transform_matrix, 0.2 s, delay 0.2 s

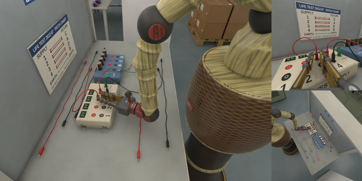R 598 -179 90, 85 -53 -7, -53 -85 0, 22. Base. Camera 481 472 730, -7 -73 -68, -100 9 0
matrix: 0.060 -0.529 0.846 0.598 -0.038 -0.848 -0.528 -0.179 0.997 0.000 -0.071 0.090; gripper: 0.022
base: 0.000 0.000 0.000

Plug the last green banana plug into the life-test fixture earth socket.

matrix: 0.023 -0.643 0.765 0.547 -0.058 -0.765 -0.641 -0.163 0.998 -0.030 -0.056 0.123
